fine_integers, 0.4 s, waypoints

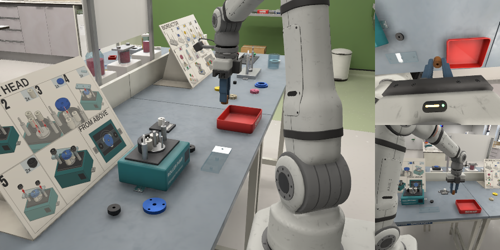R 311 -381 129, 0 1 -100, -6 -100 -1, 21. Camera 103 647 484, 28 -88 -39, -95 -30 -1
31139,-38127,12871,-31327,946,34,2078

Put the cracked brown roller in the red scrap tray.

28306,-45983,7664,-31404,948,51,0
